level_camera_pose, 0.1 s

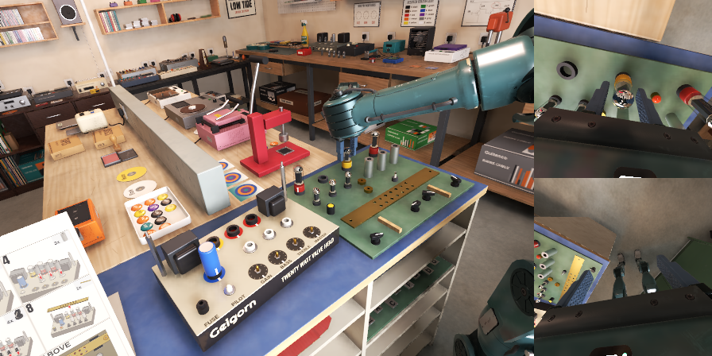R 720 218 823, 0 100 0, 98 0 -21, 110. L 216 476 890, 0 100 0, 85 0 53, 46. Base. Camera 542, -6 52 85, 99 12 0
R680555456500600500598500479110 L554619472500600500585500553046 B500500500

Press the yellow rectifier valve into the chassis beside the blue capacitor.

L554619472500600500585500553019
